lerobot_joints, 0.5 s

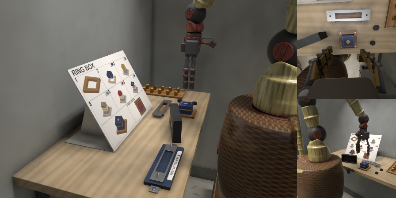R joints 27 -10 34 120 0 35 -30, 356 -168 154, 0 0 -100, 5 -100 0, 85. Torso joints 267. Camera 170 827 444, 33 -88 -35, -93 -36 1
{"j1.pos": 27.4, "j2.pos": -9.9, "j3.pos": 34.1, "j4.pos": 120.4, "j5.pos": 0.1, "j6.pos": 35.3, "j7.pos": -30.3, "grip.pos": 65, "t1.pos": 266.9}

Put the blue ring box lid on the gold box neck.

{"j1.pos": 27.3, "j2.pos": -13.9, "j3.pos": 33.5, "j4.pos": 124.2, "j5.pos": 0.0, "j6.pos": 36.5, "j7.pos": -30.0, "grip.pos": 68, "t1.pos": 266.8}
